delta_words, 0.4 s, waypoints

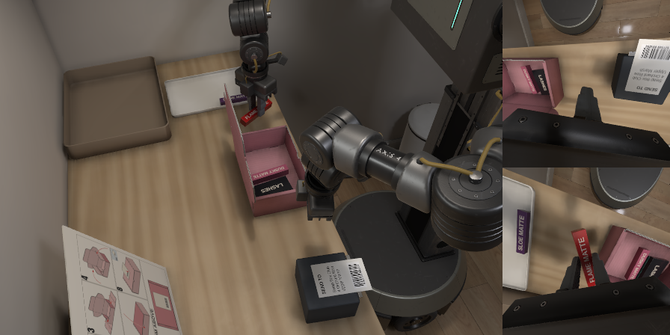R -11 861 957, 1 100 1, 73 0 -68, 22. L 109 816 573, -4 99 16, -2 16 -99, 0. Camera 1770, -2 76 65, 100 3 0

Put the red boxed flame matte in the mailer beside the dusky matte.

R right 20 down 14 near 126 cw 14 close 6 L right 0 tipaway 0
